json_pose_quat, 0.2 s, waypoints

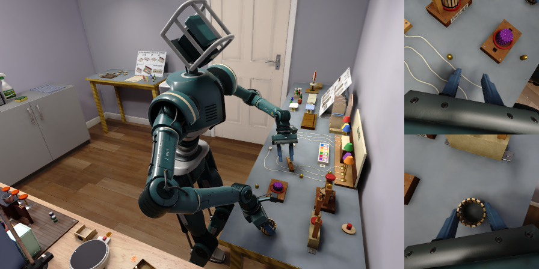R 414 -210 32, 43 30 -85, 56 -83 0, 52. L 410 175 80, 25 -46 -85, -88 -47 0, 42. Base. Camera 508 -875 777, -41 78 -48, 90 43 -6
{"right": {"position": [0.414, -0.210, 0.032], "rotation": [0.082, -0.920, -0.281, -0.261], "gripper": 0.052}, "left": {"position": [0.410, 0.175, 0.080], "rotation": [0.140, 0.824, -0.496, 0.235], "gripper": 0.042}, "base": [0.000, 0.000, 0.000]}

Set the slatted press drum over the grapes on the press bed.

{"right": {"rotation": [0.083, -0.918, -0.286, -0.261], "gripper": 0.045}, "left": {"position": [0.416, 0.223, 0.075], "rotation": [0.152, 0.797, -0.539, 0.227]}}
